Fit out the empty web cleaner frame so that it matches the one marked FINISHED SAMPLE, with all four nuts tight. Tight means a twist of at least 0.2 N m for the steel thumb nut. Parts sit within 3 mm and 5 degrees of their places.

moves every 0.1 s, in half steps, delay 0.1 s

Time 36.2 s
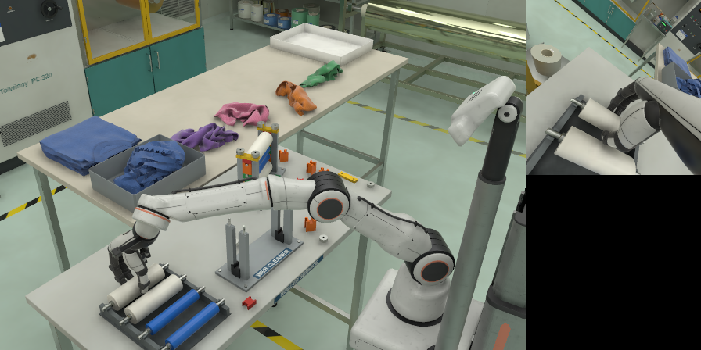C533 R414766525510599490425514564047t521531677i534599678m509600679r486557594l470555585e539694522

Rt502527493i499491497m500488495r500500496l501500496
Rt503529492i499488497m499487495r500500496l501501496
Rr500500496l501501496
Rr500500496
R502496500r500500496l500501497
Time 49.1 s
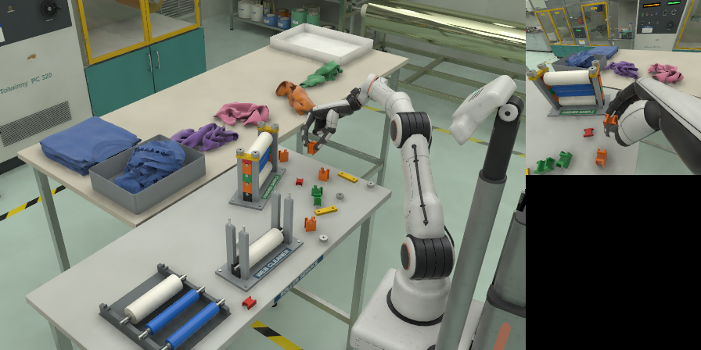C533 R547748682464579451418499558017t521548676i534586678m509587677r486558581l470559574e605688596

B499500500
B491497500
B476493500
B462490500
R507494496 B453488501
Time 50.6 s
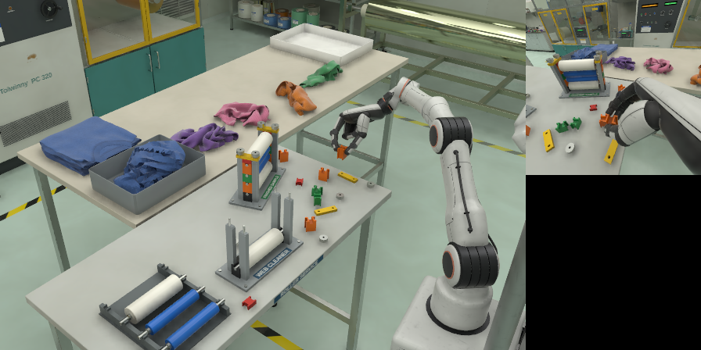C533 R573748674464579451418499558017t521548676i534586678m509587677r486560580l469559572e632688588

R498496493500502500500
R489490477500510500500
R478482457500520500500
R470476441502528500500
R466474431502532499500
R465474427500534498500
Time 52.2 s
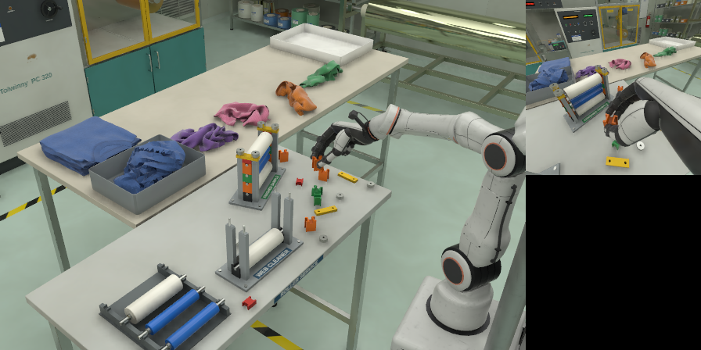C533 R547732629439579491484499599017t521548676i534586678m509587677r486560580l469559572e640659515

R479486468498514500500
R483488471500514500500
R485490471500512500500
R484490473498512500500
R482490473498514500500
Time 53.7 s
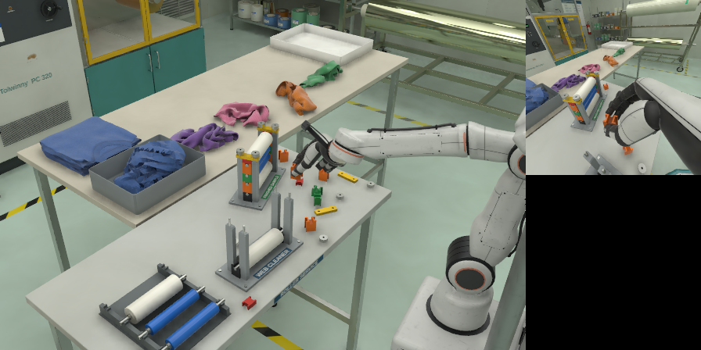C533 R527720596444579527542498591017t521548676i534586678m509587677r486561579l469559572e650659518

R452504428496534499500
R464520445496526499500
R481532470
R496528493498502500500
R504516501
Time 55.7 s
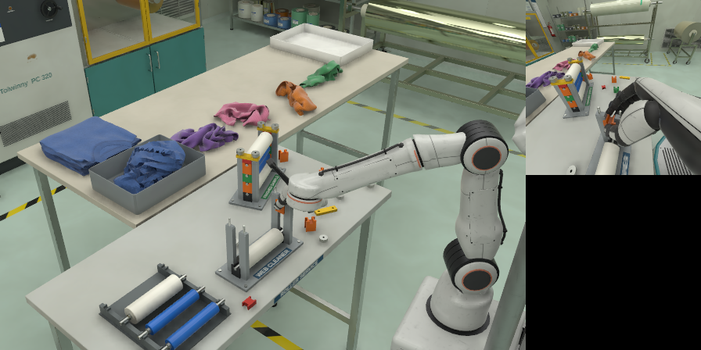C533 R517742581455579541566499575017t521548676i534586678m509587677r486561579l469559572e624659522

R502562500
R502546500
R502528500
R502518500
hold
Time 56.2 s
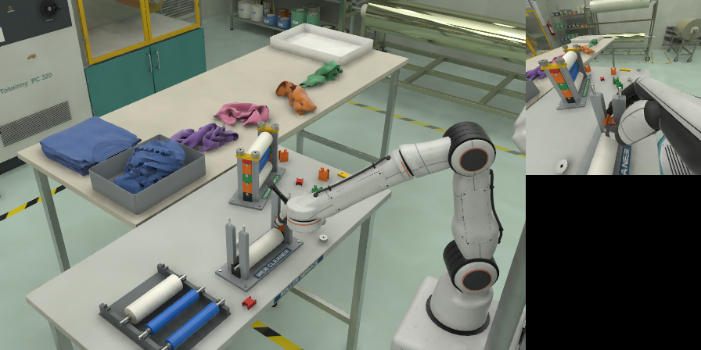C533 R517756581454579541566499575017t521548676i534586678m509587677r486561579l469559572e618660522

hold
hold
hold
hold
R503500503
hold
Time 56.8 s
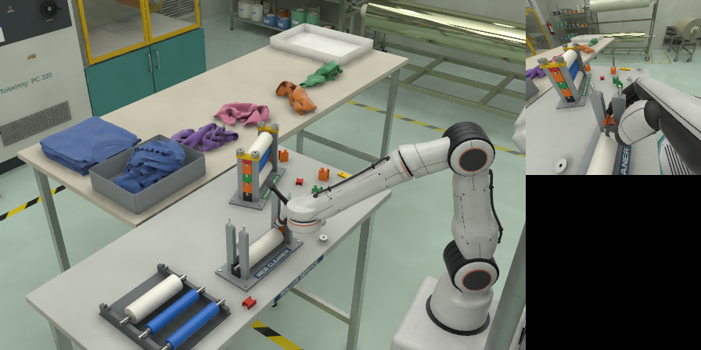C533 R517757581455579541566499575017t521548676i534586678m509587677r486561579l469559572e617660522

R503500503
hold
hold
hold
hold
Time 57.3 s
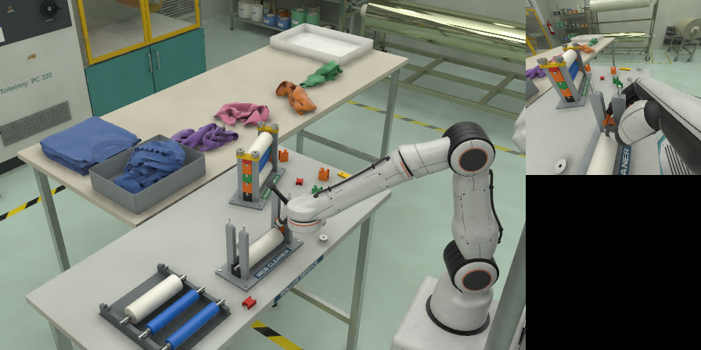C533 R517757581455579541566499575017t521548676i534586677m509587677r486561579l469559572e617660522

Rt502512497i499494498m499494498
Rt500501500i500499500m500499500
Rt500499500i500501500m500501500
Rt500499500i500502500m500502500
Rt500498500i500502500m500502500
Rt500497500i500503500m500503500
Rt500494500i500504500m500504500r500498503l500499502
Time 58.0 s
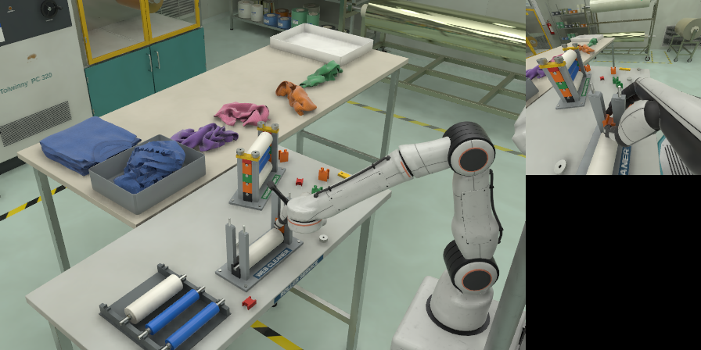C533 R517757581455579541566499575021t521546676i534588678m509589677r486561579l469559572e617660522

Rt500492500i500504500r500497509l501497508
Rt499492500m500503500r500499507l500499506
Rt499492501r500499504l500499503
Rr500500503l500500502
Rt499496501l501500503
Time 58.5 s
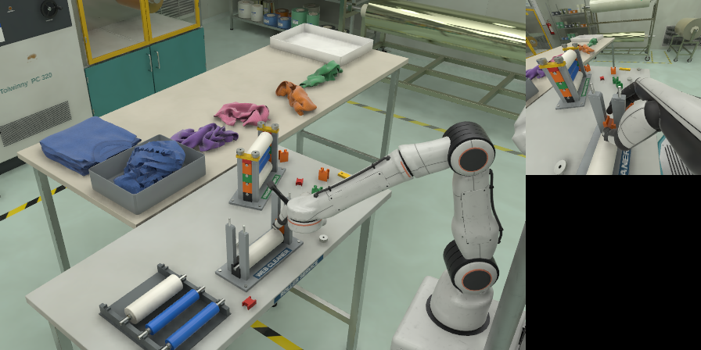C533 R517757581455579541566499575033t522539676i534593678m509594677r486558587l469557579e617660522

Rr500500503l501500502
Rt498498501r500500503l501500502
Rt498499501r500500503l500500502
R502488500t498498501i500502501m500501501r500500503l500500502
R502466500t497498500i500502500m500501500r500499502l500499502
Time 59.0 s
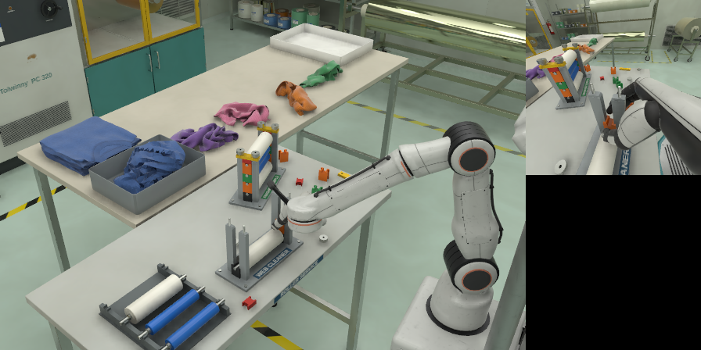C533 R517756581455579541566499575035t522537677i534593678m509594677r486558592l469557582e617660522

R502432500t499500500m500501500l501499501
R502398500t501502500l501499501
R501378504t501503499
R500370508502498500500
R498386532502494500500
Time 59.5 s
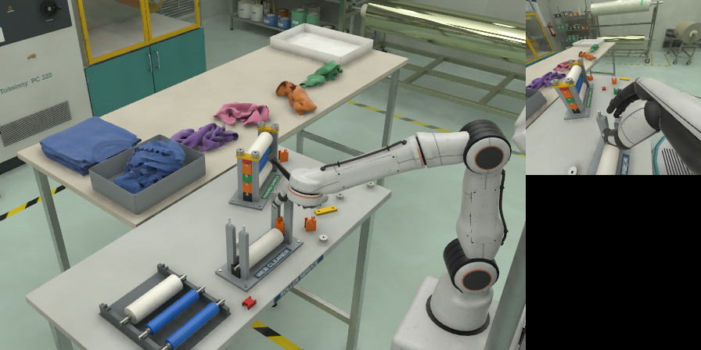C533 R517733581454579540565499576036t521537677i534595678m509595678r486557594l470555584e626659522

R491416576502486499500
R488454612502480499500
R491482630504476501500
R496494635504472501500
R500498636504472499500
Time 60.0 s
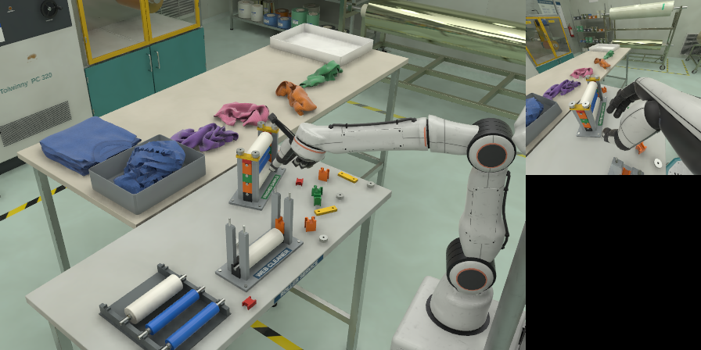C533 R514718606449580533551497586035t521538676i534595678m509595678r486557594l470555584e630658523

R506498638506474500500
R510500637506474501500
R517500633506474501500
R522498632506476501500
R523498619505478503500
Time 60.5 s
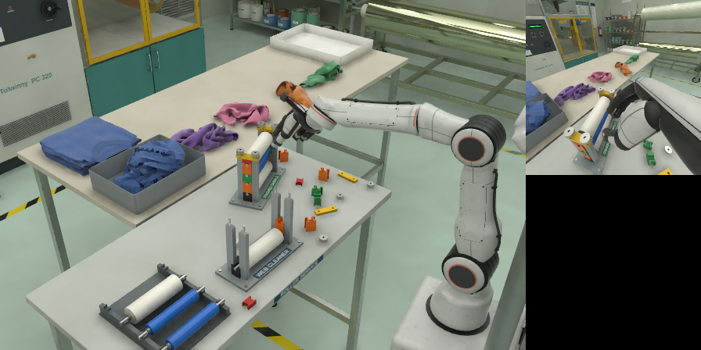C533 R515718641443580520527495596035t521538676i534595678m509595678r486557594l470555584e626659530

R523498605505480503500
R524498593506484501500
R524498583506486501500
R525502579506486501500
R528508577504486501500
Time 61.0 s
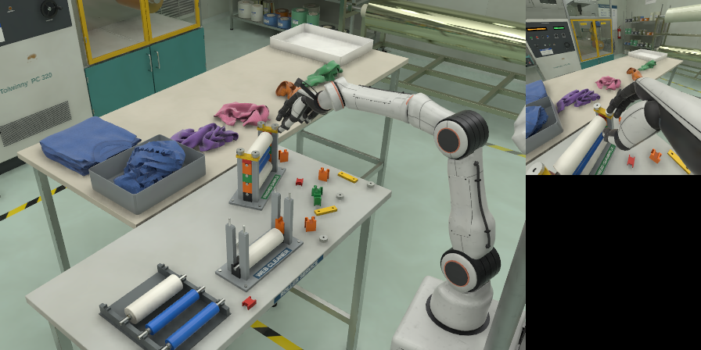C533 R519718667440579511508492599036t521538676i534595678m509595678r486557594l470555584e620662542

R528516577503486503500
R530526578503486503500
R530546576503486503500
R530576570503486503500
R528604561503488503500
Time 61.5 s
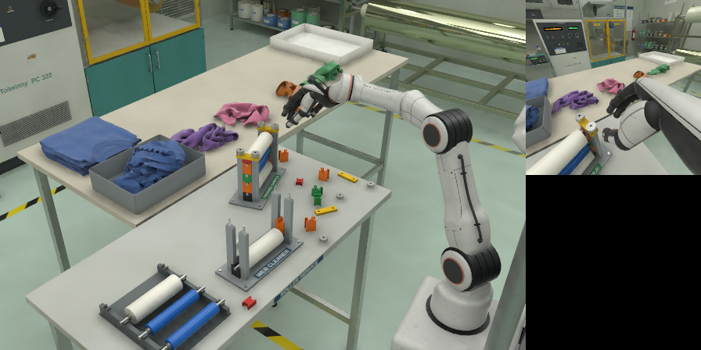C533 R526725687439579504494490599036t521538676i534595678m509595678r486557594l470555584e617669558

R525616554501492502500
R523612545501492502500
R520598536501494502500
R515576529501496502500
R510552519502498500500
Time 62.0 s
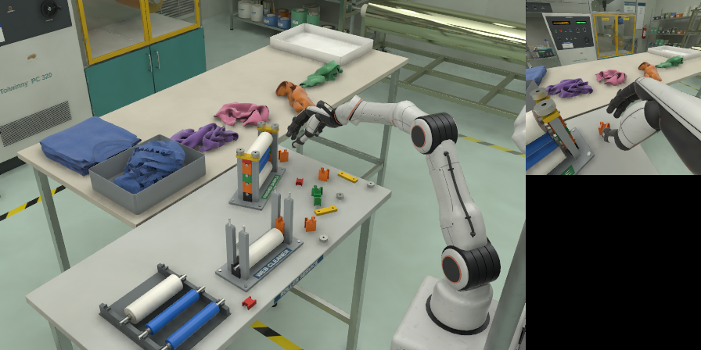C533 R532753700438578499484489598036t521538676i534595678m509595678r486557594l470555584e615679575

R508532510502500500500
hold
hold
hold
hold
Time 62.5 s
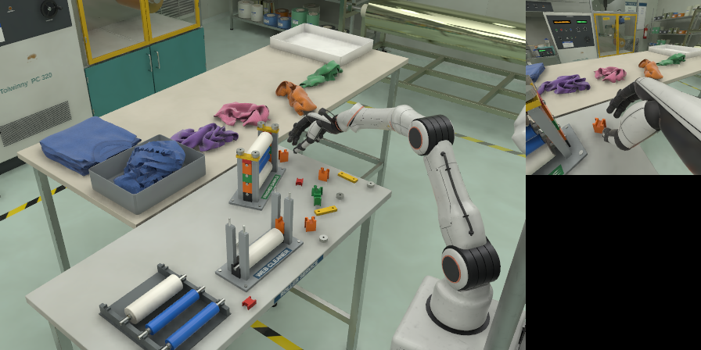C533 R533759702438578499484488598036t521538676i534595678m509595678r486557594l470555584e615683579

hold
R499498496
hold
hold
hold
R486504498500498500500
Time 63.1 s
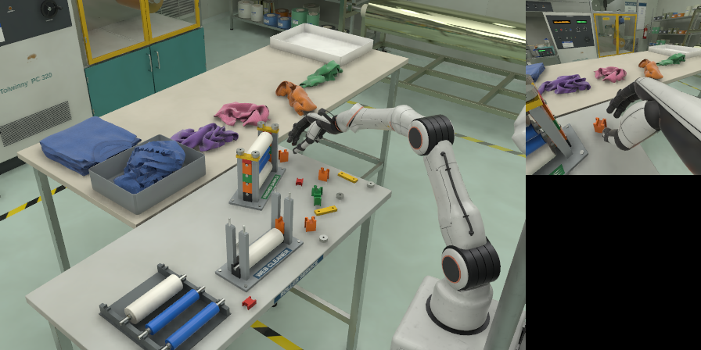C533 R532759702438578499484488598036t521538676i534595678m509595678r486557594l470555584e615683579

R471514501
R463526501
R468532498t500501500i500498500m500498500
R474526497501500502500t500504500i500496500m500495500
R483520496
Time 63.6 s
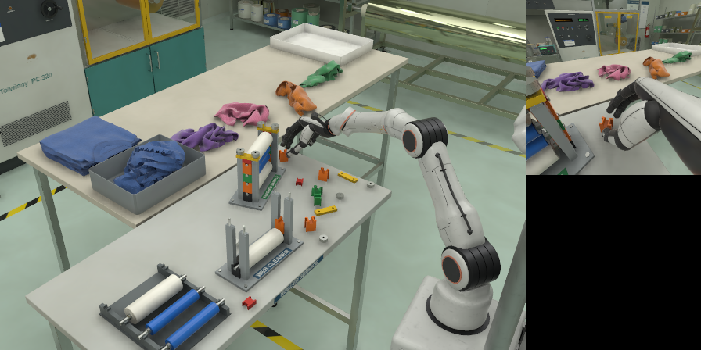C533 R526764702438578498483489598035t521538676i534595678m509595678r486557594l470555584e611687582

R492510498t500503500i500496500m500495500
R499502498t500503500i500496500m500495500
Rt500503500i500496500m500495500
Rt500503500i500496500m500495500
Rt500503500i500496500m500495500
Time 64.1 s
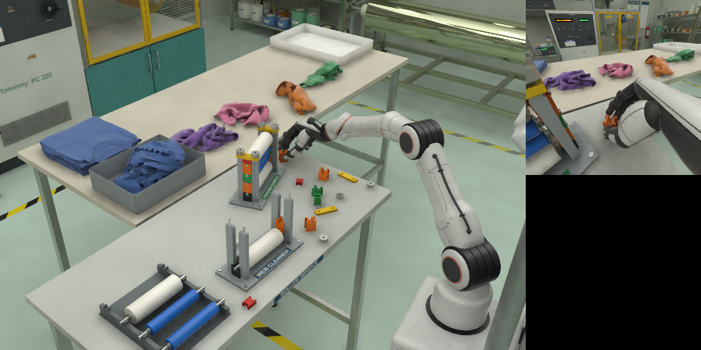C533 R523768702437578498483488598023t521543676i534588678m509587678r486557594l470555584e610688583

Rt500499500i499496500m500501500
Rt500505499i499499500m500498499
Rt501515496i498495498m499494497r500501496l500501497
R500494498t502524492i498491496m499489495r500500496l501501496
R501474496t502524492i498489496m499488495r500500496
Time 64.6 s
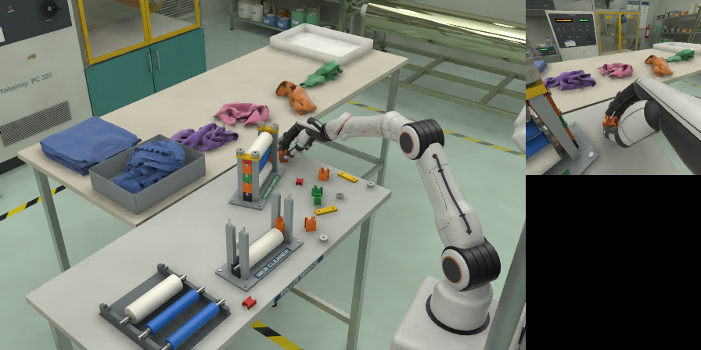C533 R523767702437578498483488598019t521544676i533586678m509585678r486557593l470556584e610688583

R500448494r500500496l501501496
R497414487500502500500r500500496
R495390478r500501496l500501497
R493376471500504498500t502523493r500501496l500501497
R493374469500504498500
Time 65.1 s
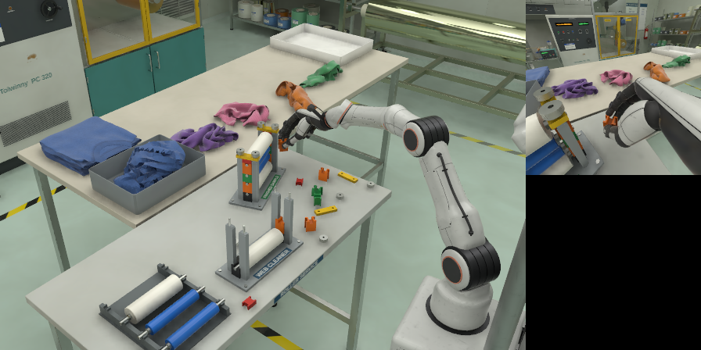C533 R522751700437578499484488598018t521546676i533585678m509584678r486557586l470557578e612682577

R491370469500504498500r499501496l500501497
R492372467500504500500
R488380451498506500500r500501497l500501497
R484400432499510498500
R478434408500514498500r500502498
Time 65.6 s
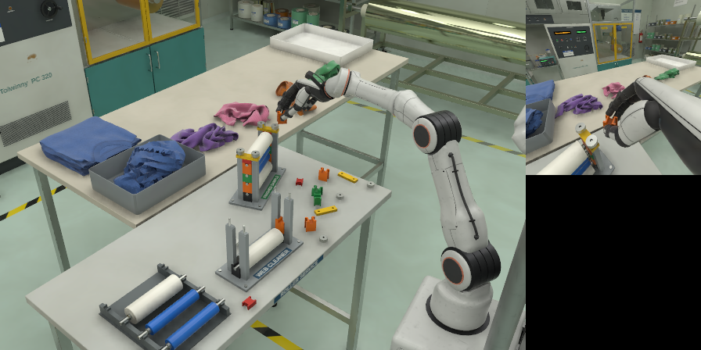C533 R520719691437578502489489599017t521546676i533585678m509584678r486559581l469559573e614673565

R474470392500516498500
R474492394500514500500
R477498403500512500500
R478502410499512498500
R478502410499512498500
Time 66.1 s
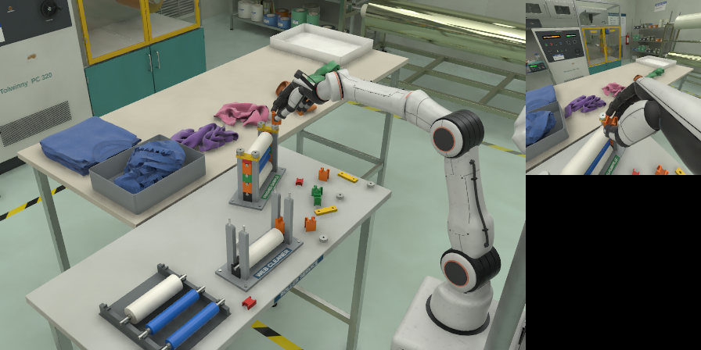C533 R514710666438577512503488599017t521546676i533585678m509584678r486560579l469559572e619663544

R479502406499514498500
R477502397498514500500
R471502387498516500500
R470504377497518497500
R467504370499518498500
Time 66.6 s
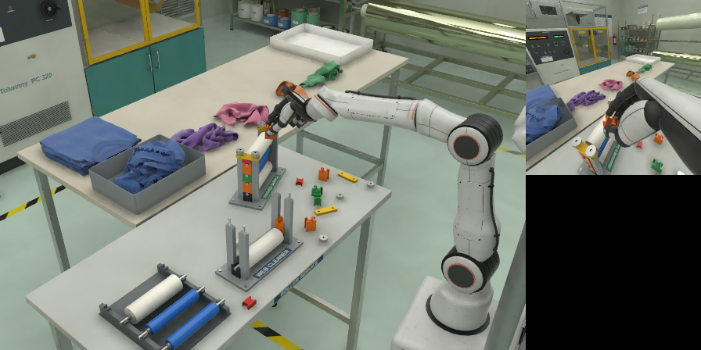C533 R508711640440578520518488598017t521546676i533585678m509584678r486560579l469559572e625659531

R467506372498518500500
R467510372496518499500
R467510372497518497500t501523493r499501500
R467508370497518497500
R467508370496518499500
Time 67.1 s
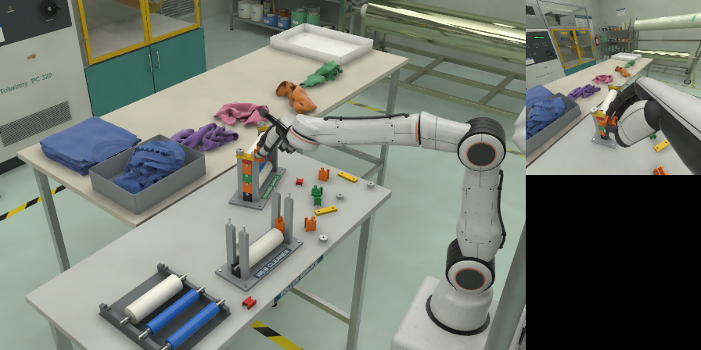C533 R501712607445578531536488592017t521546676i533585678m509584678r486560579l469559572e625659525

R467510370498518500500
R467510372498518500500
R467510372496518499500
R469510372496518499500
R469512372497518497500
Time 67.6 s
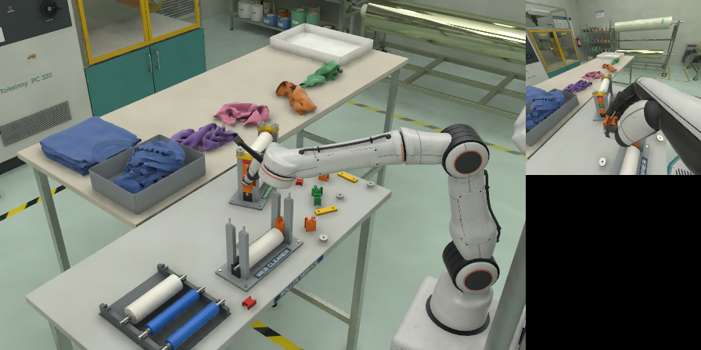C533 R492713573452578541553489584017t521546676i533585678m509584678r485561580l469559572e612662520

R470514377499518498500
R476524399498516500500
R484536428498510500500
R492538461498504500500
R496534484
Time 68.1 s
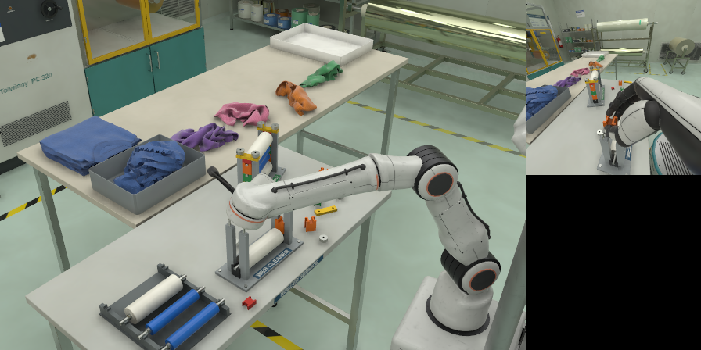C533 R486718545459578547566489575017t521546676i533585678m509584678r485561580l469559572e594670511

R501518496
R502506499
hold
R504498501498500500500
hold
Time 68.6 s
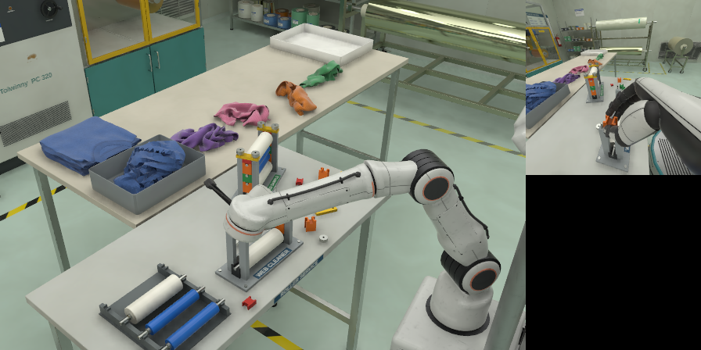C533 R485723542460578547566489575017t521546676i533585678m509584678r485561580l469559572e592671510

hold
R501502502498500501500
R501504504
R503510503498500500500
R504518501498498500500
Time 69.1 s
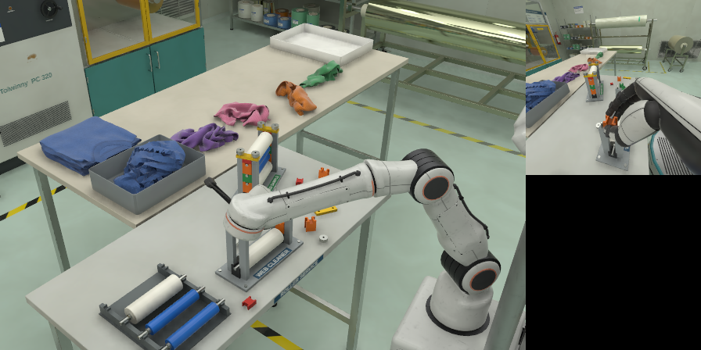C533 R485724543460579546566490575017t521546676i533585678m509584678r485561580l469559572e592671510

R502528500
R502538500
R502560500
R504580501
R504584501
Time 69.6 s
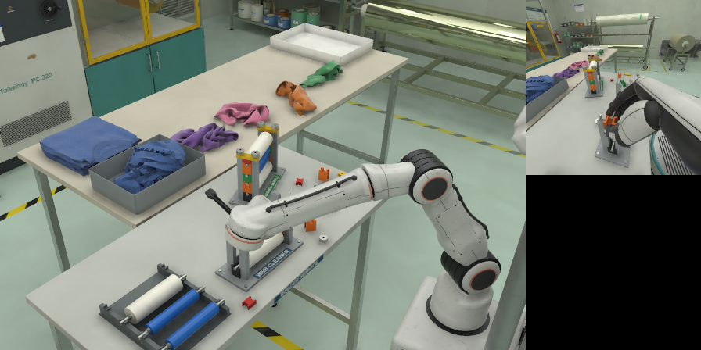C533 R485734543459579545565491575017t521546676i533585678m509584678r485561580l469559572e591672510

R504580501t500523493i499490497
R504562501
R504542501
R504524499
R504516499
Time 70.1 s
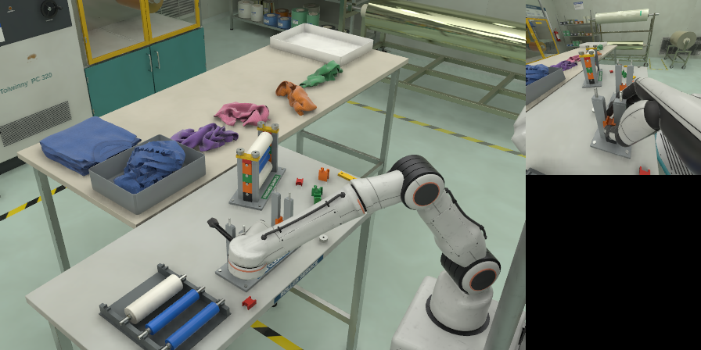C533 R485753543459579546565490575017t520546676i533585678m509584678r485561580l469559572e587674509

R502506500
hold
hold
hold
hold
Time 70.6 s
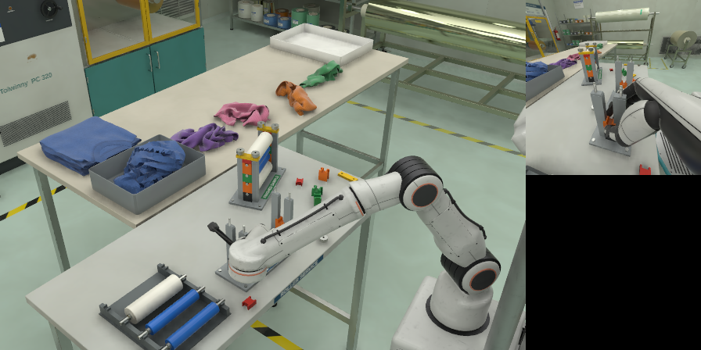C533 R485755543459580545565491575017t520546676i533585678m509584678r485561580l469559572e586675509

R503498503
R505496503
R505496503
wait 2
Rt501513496i499495498m500493497
Rt500501500i500499500m500499500
Rt500499500i500501500m500501500
Rt500499500i500502500m500502500
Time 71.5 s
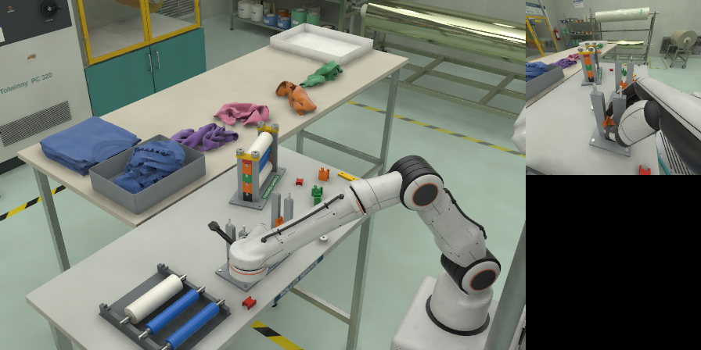C533 R485755543459580545565491575020t520544677i533585678m509584678r485561580l469559572e587674509

Rt500499500i500503500m500503500
Rt500499500i500503500m500503500
Rt500495499i500506500m500507500r500498503l500499502
Rt501495499m500506500r500499505l501497508
Rt501497500m500505500r501496507l500499506
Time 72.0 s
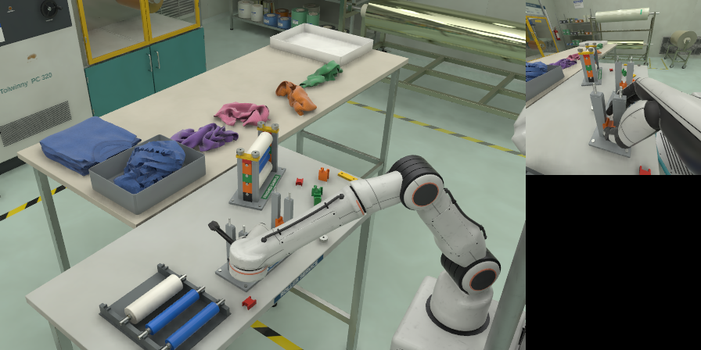C533 R485755543460580545565491575030t520540676i533591678m509591678r486560581l469559573e587674509

Rt501501500r500498508l501499503
Rr500500505l501498504
Rr500501505l501498504
Rr500500503l501498504
Rr500500503l501500503
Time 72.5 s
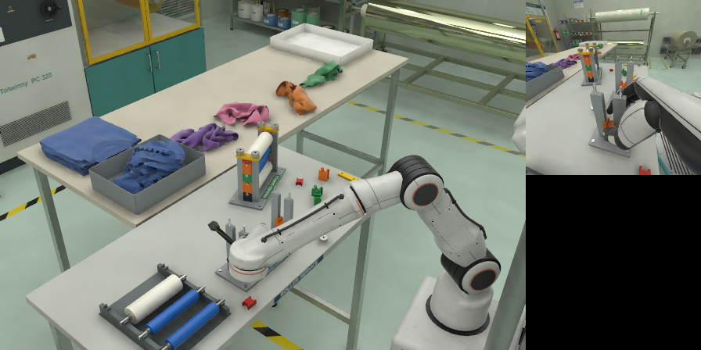C533 R485755543459580545565491575033t521539676i533593678m509594678r486558591l469555582e587674509

Rr500499502
R510494494t500496501i500505501m500504500
R522488479
R538476458500498500500i500504500
R554468435499494498500t500499500
R558470418495482495500
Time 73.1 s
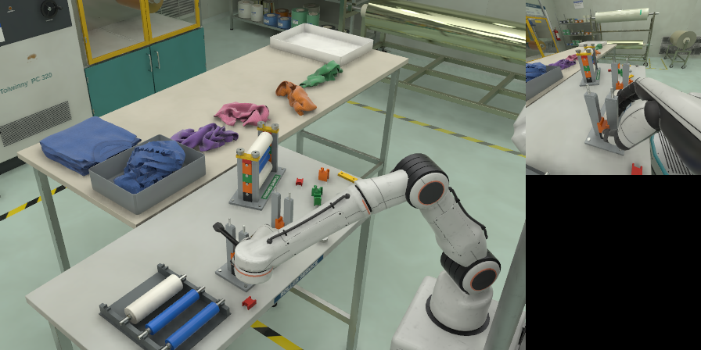C533 R489753538459580545565491576040t521536677i533597678m509598678r486557594l470555584e591672508

R548484403490464489500
R528496398488448482500
R513502402487442478500
R498502413488440474500
R482502425490440475500
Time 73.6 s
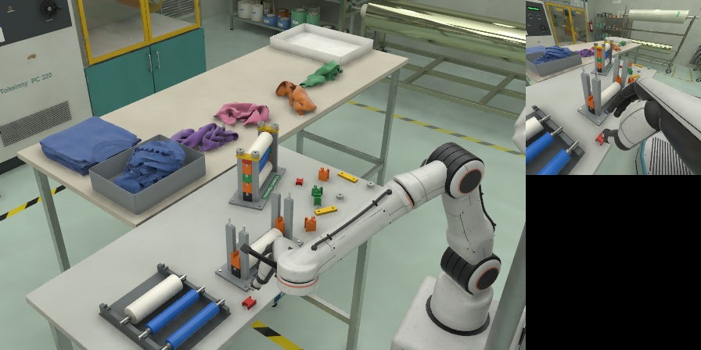C533 R499750512457587523533491594041t521536677i533598678m509598678r486557594l470555584e607664507

R467502434492438473500
R454504445494438474500
R439504457498440475500
R424502468500440475500
R411502477502440476500
